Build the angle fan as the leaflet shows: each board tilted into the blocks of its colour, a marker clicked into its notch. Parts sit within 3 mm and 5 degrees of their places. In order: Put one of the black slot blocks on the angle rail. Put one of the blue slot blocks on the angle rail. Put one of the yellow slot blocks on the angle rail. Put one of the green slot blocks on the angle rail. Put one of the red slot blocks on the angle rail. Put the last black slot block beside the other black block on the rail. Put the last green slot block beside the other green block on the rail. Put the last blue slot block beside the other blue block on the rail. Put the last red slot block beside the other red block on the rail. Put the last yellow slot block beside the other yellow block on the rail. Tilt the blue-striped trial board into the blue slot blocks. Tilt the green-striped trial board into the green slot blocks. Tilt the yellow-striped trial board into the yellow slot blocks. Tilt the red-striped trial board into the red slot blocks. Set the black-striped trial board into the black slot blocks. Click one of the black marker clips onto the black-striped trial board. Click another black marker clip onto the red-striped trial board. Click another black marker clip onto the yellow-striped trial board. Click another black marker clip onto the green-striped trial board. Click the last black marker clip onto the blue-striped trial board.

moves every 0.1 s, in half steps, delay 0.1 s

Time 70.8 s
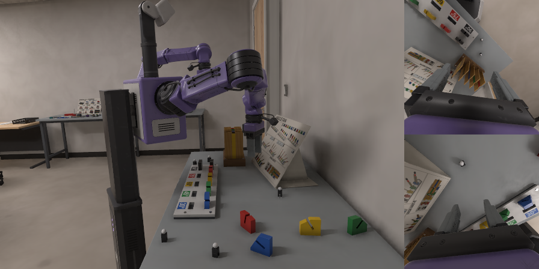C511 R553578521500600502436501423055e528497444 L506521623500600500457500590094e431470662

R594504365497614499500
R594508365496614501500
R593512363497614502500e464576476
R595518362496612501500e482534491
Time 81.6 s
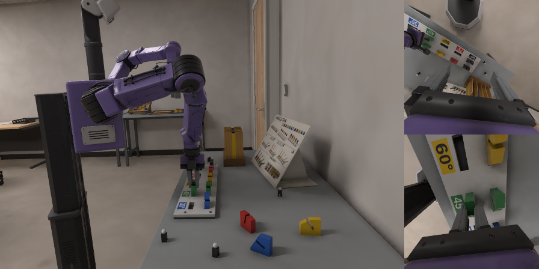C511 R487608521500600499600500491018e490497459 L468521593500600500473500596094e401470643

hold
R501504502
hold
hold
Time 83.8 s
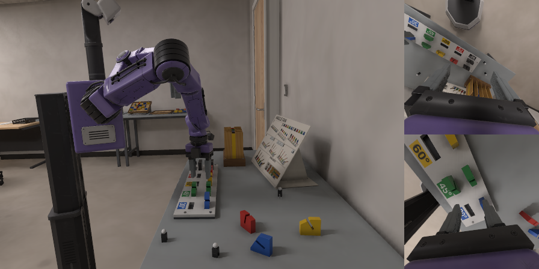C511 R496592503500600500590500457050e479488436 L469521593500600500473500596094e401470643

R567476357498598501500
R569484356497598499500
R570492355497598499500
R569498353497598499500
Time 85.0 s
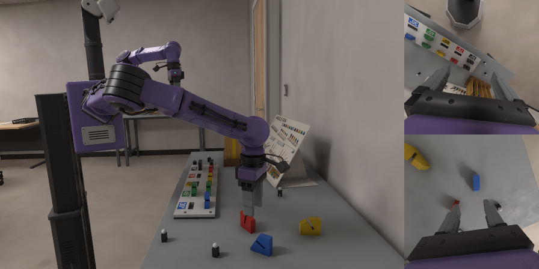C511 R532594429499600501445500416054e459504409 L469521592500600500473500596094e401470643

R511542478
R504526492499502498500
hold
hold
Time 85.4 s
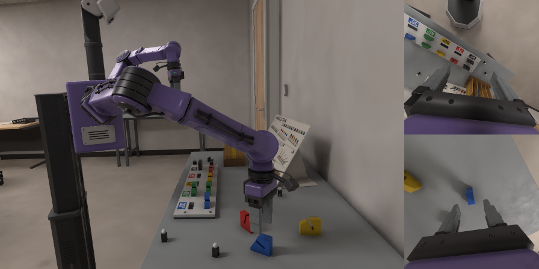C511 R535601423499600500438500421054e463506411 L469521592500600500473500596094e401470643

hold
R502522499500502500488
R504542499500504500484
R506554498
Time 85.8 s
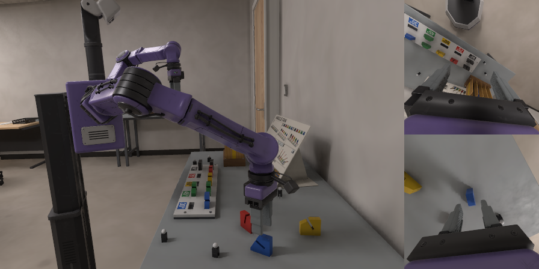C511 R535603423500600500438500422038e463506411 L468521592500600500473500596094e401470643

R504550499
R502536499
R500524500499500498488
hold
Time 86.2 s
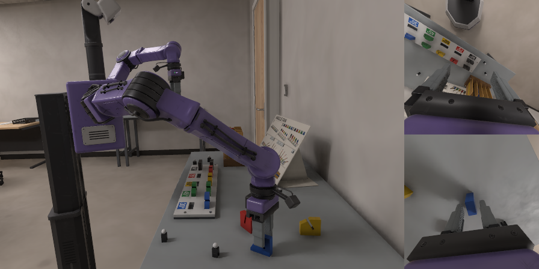C511 R536612423500600500437500423026e467509414 L469521592500600500473500596094e401470643

R500504500500500500474
hold
hold
hold
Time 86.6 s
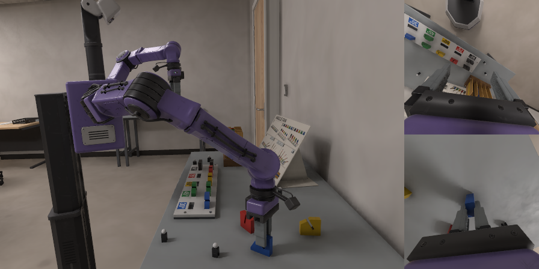C511 R536612423500600500437500423017e468509415 L468521593500600500473500596094e401470643

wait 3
R500500500
R500494500
R500472500
R499448503
R492438513500498500500
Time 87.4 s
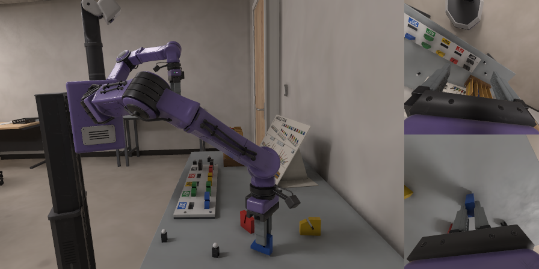C511 R536610423500600500437500423017e467509414 L469521592500600500473500596094e401470643

R481442525500490500500
R462444550500466500500
R445442576500438500500e451486471
R430442599500412500500
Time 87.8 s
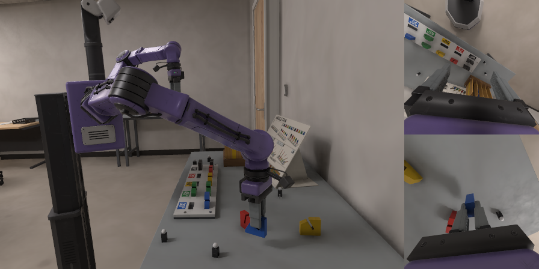C511 R532599428500600500446500416018e461506410 L469521592500600500473500596094e401470643

R419448611499396503500
R413460618499388503500
R410470620499386503500
R411482621501386502500
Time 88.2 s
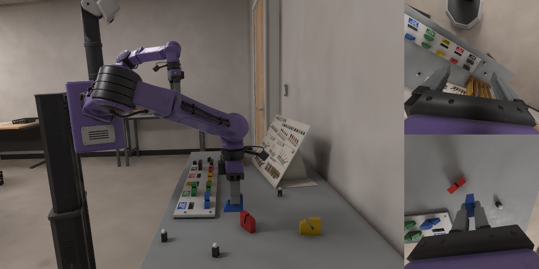C511 R518591448501600499506499400018e453504406 L468521592500600500473500596094e401470643

R408490621501388502500
R408500621501388502500
R409510623501388502500
R413528620501386502500
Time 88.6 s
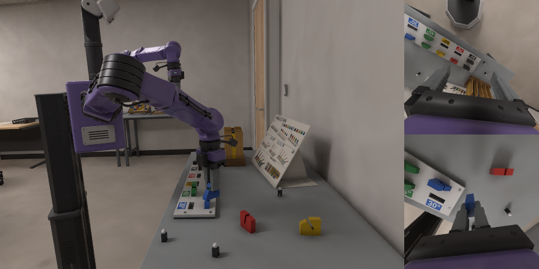C511 R502589469501600499568499427018e455498408 L468521592500600500473500596094e401470643

R418544617501390502500
R430556603501410502500
R442560586503434501500
R462558558504462502500
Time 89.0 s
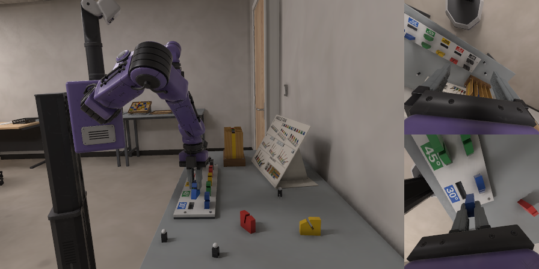C511 R489597488500600498598499480018e470492422 L468521593500600500473500596094e401470643

R477550530
R491534511503494501500
hold
hold
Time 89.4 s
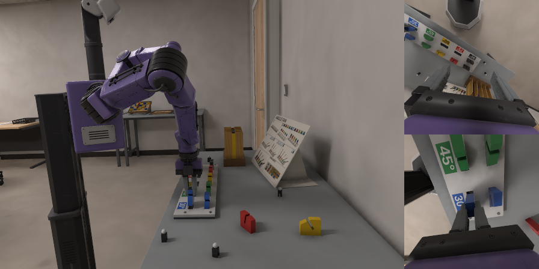C511 R485605494500600500600500492018e478495431 L469521592500600500473500596094e401470643

hold
R498506504
R498514504501500502500
R499520503
R501518502
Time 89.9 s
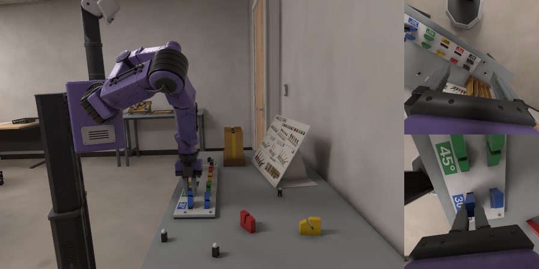C511 R485606494500600500600500492018e479496432 L468521593500600500473500596094e401470643

R501516502
R500514500
R500512500
R500508500
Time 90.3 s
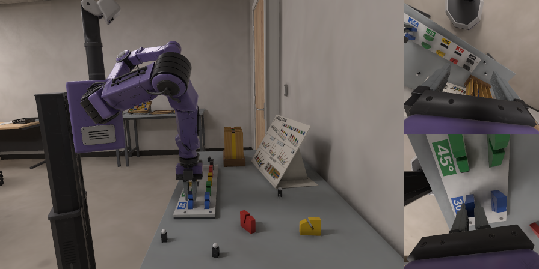C511 R485610494500600500600500492018e481497433 L469521592500600500473500596094e401470643

R500504500
hold
R500504500500500500500
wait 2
R500504500500500500522
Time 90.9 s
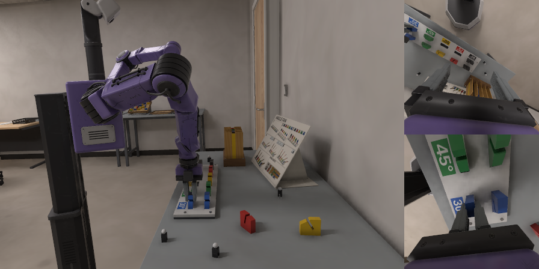C511 R485610494500600501600500492018e481498433 L468521592500600500473500596094e401470643

hold
hold
hold
hold
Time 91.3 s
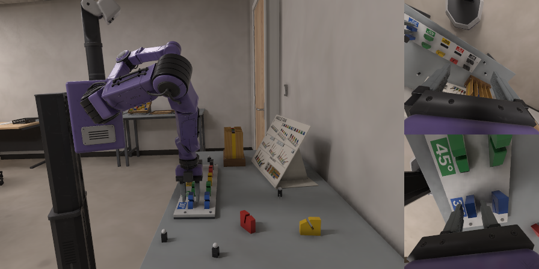C511 R485611494500600501600500492040e481498433 L469521593500600500473500596094e401470643

R500498500
R500492500
R500470500
R501446497500500500503
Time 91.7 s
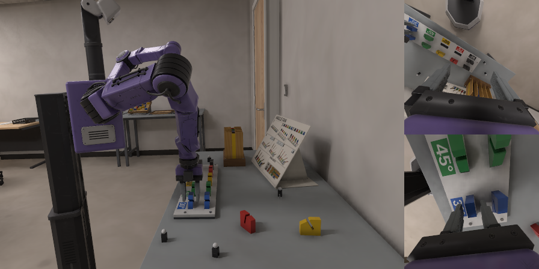C511 R485610494500600501600500492040e481498433 L468521592500600500473500596094e401470643

R507440493500498500500
R518444483500496500505
R542450462498486501500
R569448441498478501507
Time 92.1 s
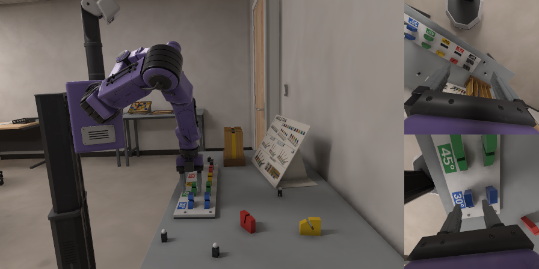C511 R487600492500600501600500494048e476493428 L468521593500600500473500596094e401470643

R591452421498468501500
R603460410500464500500
R609474404499460498500
R612488402497460499500
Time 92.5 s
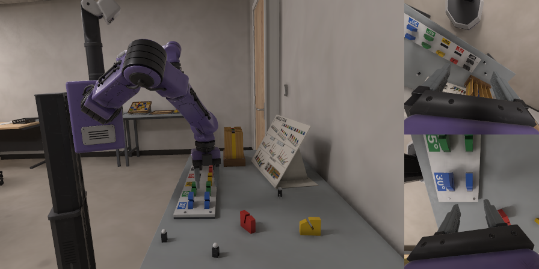C511 R503592479500600501599500513055e467491419 L468521592500600500473500596094e401470643

R611504400497460499500
R607518405497462499500
R592530418497470499500
R572538436497478499500
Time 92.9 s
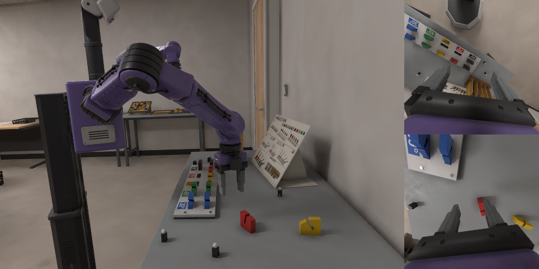C511 R522593462500600501593500536055e465493417 L468521593500600500473500596094e401470643

R545544460
R521544481
R505532494
hold
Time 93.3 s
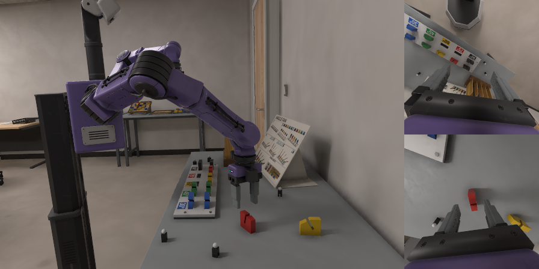C511 R529600455499600500591501542055e470497420 L469521592500600500473500596094e401470643

hold
hold
R504522495500500500483
R507542493
R507556493
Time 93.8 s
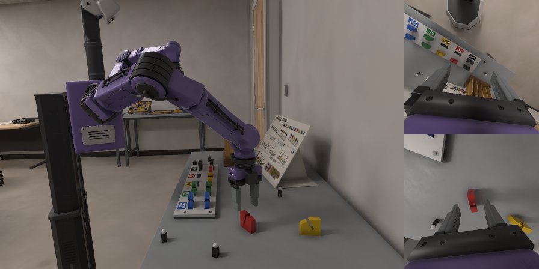C511 R530602455500600500591500542053e471498420 L468521592500600500473500596094e401470643

R505550497
R502538499
R500524500501498497488
R498512501
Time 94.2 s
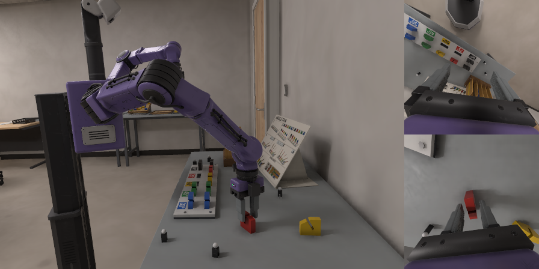C511 R531611454499600500591501542038e475502423 L469521592500600500473500596094e401470643

R498504501502500499474
hold
R500500500
R500500500500500500500
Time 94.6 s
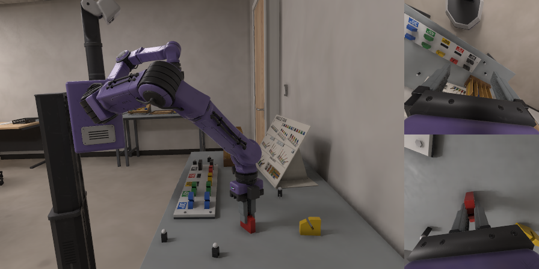C511 R530613454500600500590500543017e475503423 L468521592500600500473500596094e401470643

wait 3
R500498500
R500494500
R500470500
R499446503
R495438518
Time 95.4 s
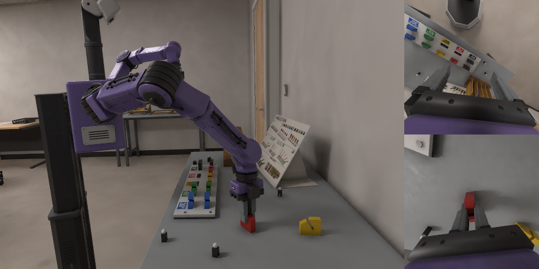C511 R531611454500600500590500543018e474502422 L469521592500600500473500596094e401470643

R486444539498502501500
R474450576498506501500
R465452609500512500500
R458454633500516500500e524458549
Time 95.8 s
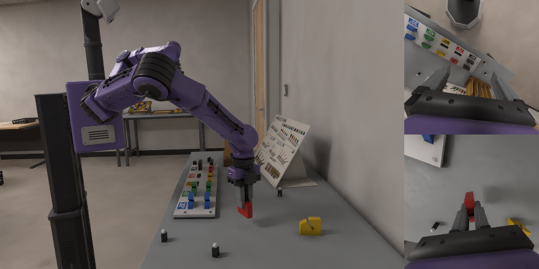C511 R528601460500600500591500541018e472497422 L468521592500600500473500596094e401470643

R453460644500518500500
R450468650500520500500
R450476653503520501500
R450484653503520501500
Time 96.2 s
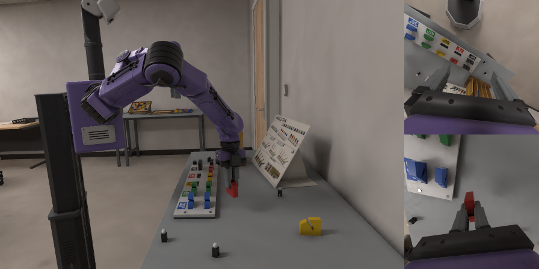C511 R521594485501600499595500531018e477490432 L468521593500600500473500596094e401470643

R451488652503520501500
R449492652503520501500
R450492653503520501500
R448496654503520501500e526502620
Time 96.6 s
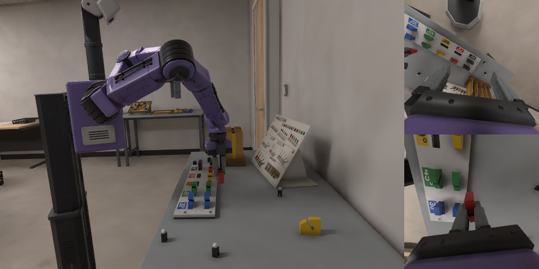C511 R512591512500600499598500519018e484488449 L469521592500600500473500596094e401470643

R451500655502522499500
R450508653502522499500
R450516653502522499500
R453526651503520501500
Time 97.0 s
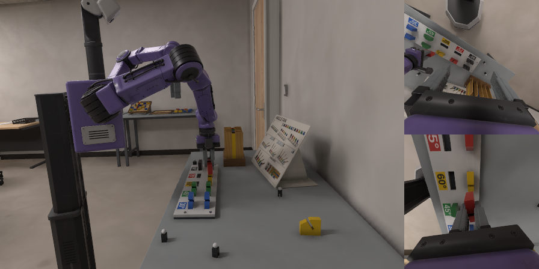C511 R503591539500600499600500506018e488489471 L468521593500600500473500596094e401470643

R456534649503518501500
R461542634503516501500
R467546615502512499500
R477546576e479548572
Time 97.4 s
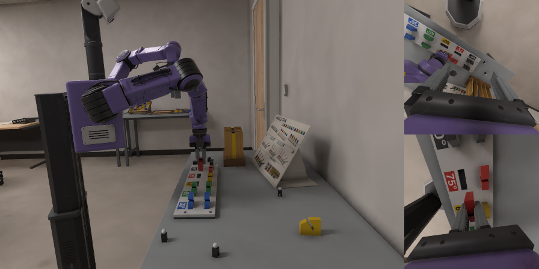C511 R494597565500600499600500495018e487498494 L469521593500600500473500596094e401470643

R488544542e486538546
R497530517e494522519
Re499512506
R502504499
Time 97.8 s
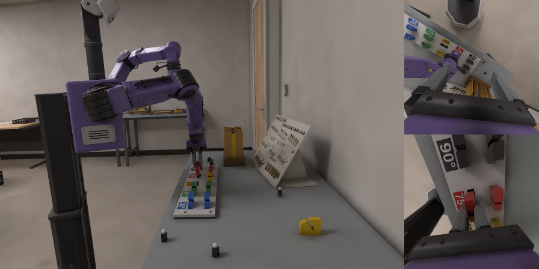C511 R491605575500600499600500492018e484505504 L468521593500600500473500596094e401470643

R502500499
hold
hold
R502506499
R503514498
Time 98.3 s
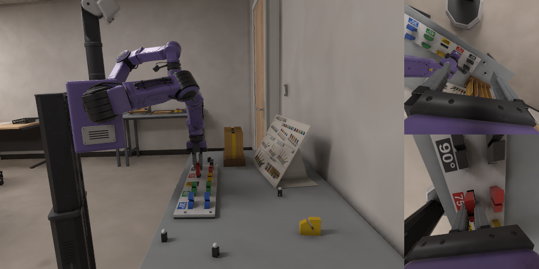C511 R491605575500600500600500492018e484506504 L468521593500600500473500596094e401470643

R502518499
R502518499
R500516500
R500514500
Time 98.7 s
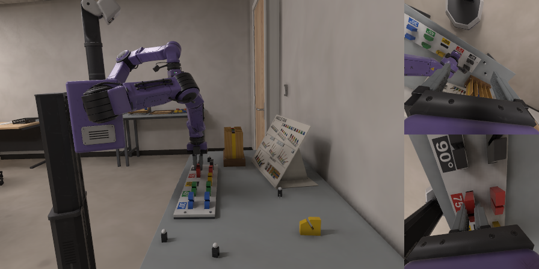C511 R492608575500600500600500492018e484508505 L469521593500600500473500596094e401470643

R500512500
R500508500
hold
hold
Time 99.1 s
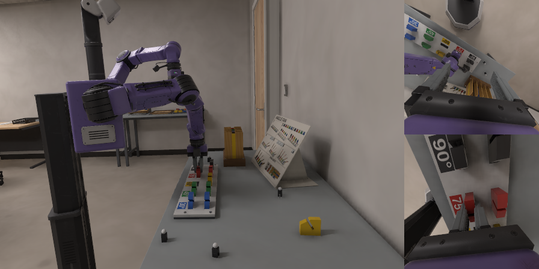C511 R492611575500600500600500492018e484510505 L468521593500600500473500596094e401470643

R500504500501500502522
hold
hold
R500500500
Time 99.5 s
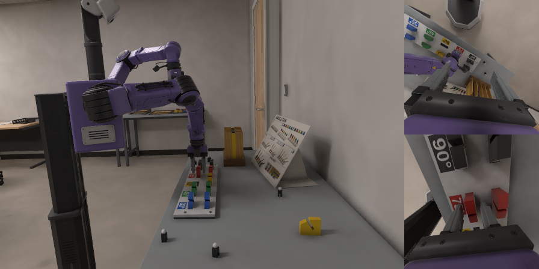C511 R492611575499600500600501492040e484510505 L468521593500600500473500596094e401470643

hold
R500496500
R500478500
R500450500
R500428500
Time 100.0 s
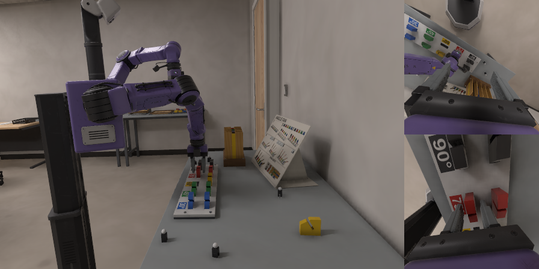C511 R492610575499600500600501492040e484510505 L468521593500600500473500596094e401470643

R499424498
R497440499e494456492
R500466500e494474499
R500488500
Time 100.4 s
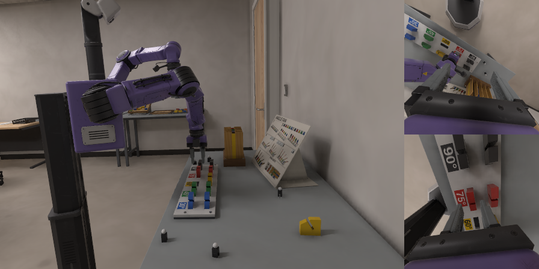C511 R492598575500600501600500492040e484501502 L468521592500600500473500596094e401470643

hold
hold
hold
B504500500
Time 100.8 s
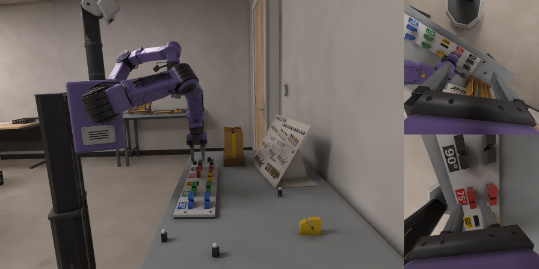C511 R492596575499600500600501492040e484500502 L469521593500600500473500596094e401470643

B516500499
B531500499
B545500500
B552500500
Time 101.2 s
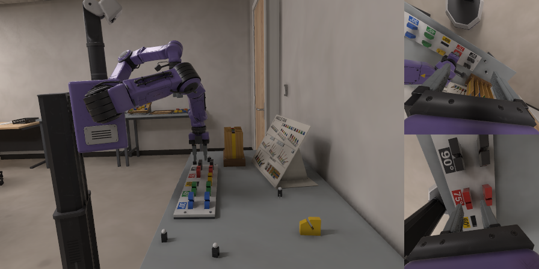C511 R496595575500600500600500491040e490500503 L473520593501600500474500596094e408470644

B553500500
B546500499
B534500499
B517500500
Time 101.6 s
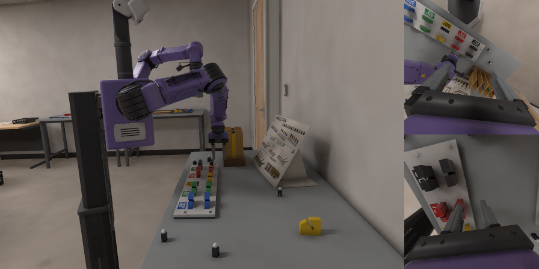C511 R520597581499600500600501491040e510500508 L497522599499600500474500597094e429470650

hold
hold
hold
hold
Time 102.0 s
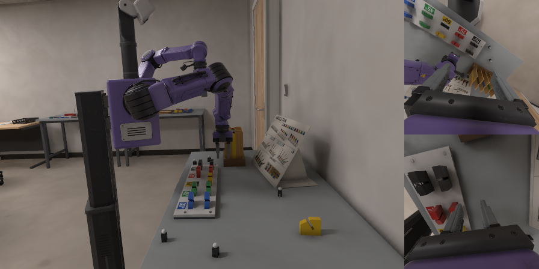C511 R522596582499600500600501491040e514500510 L499521600500600500473500596094e433470651

hold
hold
hold
hold
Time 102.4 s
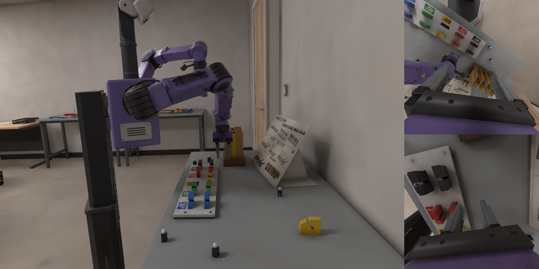C511 R523597582499600500600501491040e514500510 L500521600500600500474500596094e433470651

R511496466500504500500
R527494430500508500500
R542490391500520500500
R547488371500532500500
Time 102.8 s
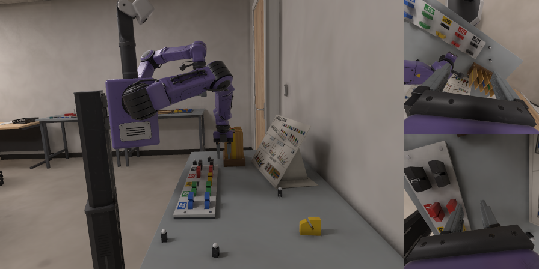C511 R524596577500600500599500489040e515498505 L499521600500600500474500597094e433470651

R549486360500544500500
R550486357498550501500e506464385
R550486357498554501500e496466389
R553486357498554501500
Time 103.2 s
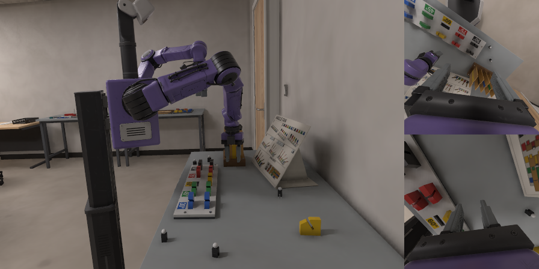C511 R533594554500600501594500466040e519492485 L500521600500600500474500597094e433470651

R551488356498554501500
R553488355498554501503
R552490353497554499500
R553490355497554499500
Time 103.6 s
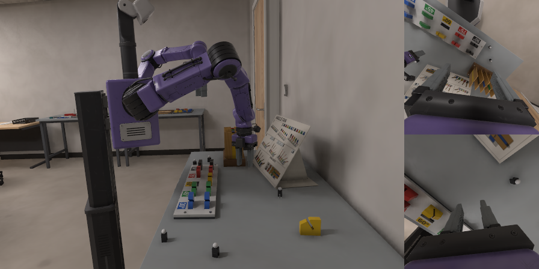C511 R542591528500600501578501437042e516488465 L500521600500600500474500597094e433470651

R551490356497554499500
R553492355498552501503
R553494355498552501500e460504423
R554496352497552499503
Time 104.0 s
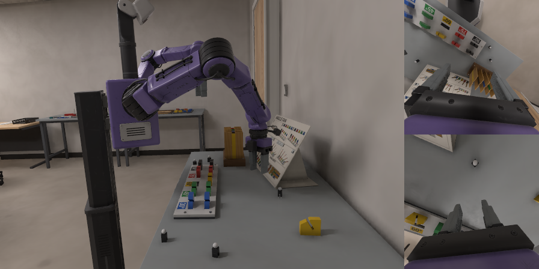C511 R552590503500600501553501415046e510488447 L500521600500600500474500597094e433470651

R555498353497554499500
R552500353497554499504
R552506353497554499500
R552510353497554499500
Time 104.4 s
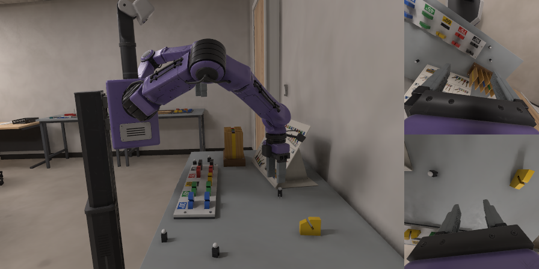C511 R561589477500600501524501403053e503490435 L500521600500600500474500597094e433470651

R551518356497552499500
R550522364499546498500
R540528388499534498500
R531530418499522498503
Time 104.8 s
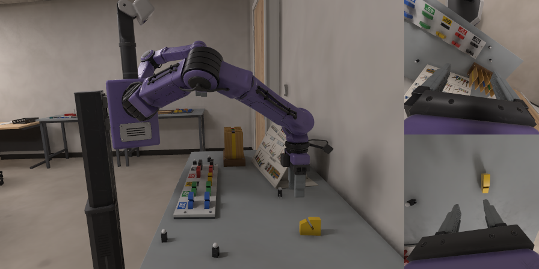C511 R570592452500600500492500400053e501496429 L500521600500600500474500597094e433470651

R518542452497512499500
R510548479
R503538493
hold
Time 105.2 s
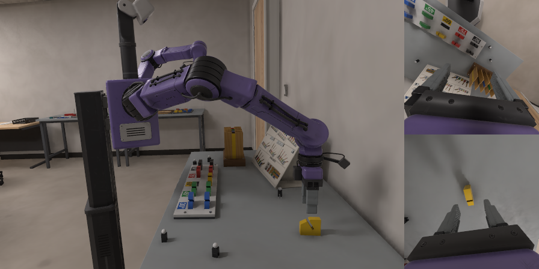C511 R574599441500600500482500402056e503501429 L500521600500600500474500597094e433470651

R500504500
hold
hold
hold
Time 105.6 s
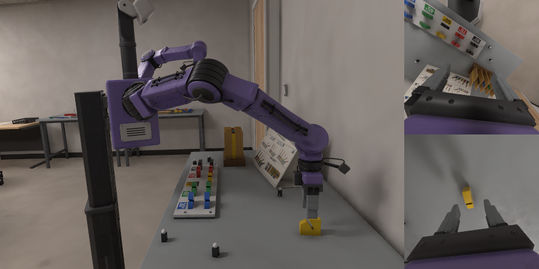C511 R574602441500600500482500402056e504503430 L500521600500600500474500597094e433470651

hold
hold
R507518507501498502482
R512538511503496501500
R512552511
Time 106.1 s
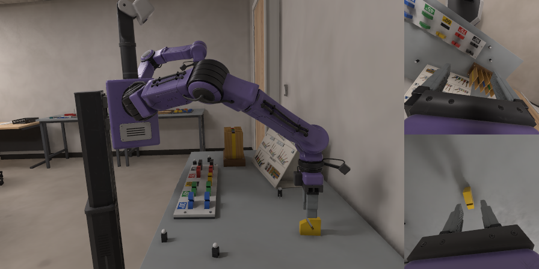C511 R575603442500600500483500402037e504503430 L499521600500600500474500597094e433470651

R507552507
R503540501
R500528500500500500488
hold
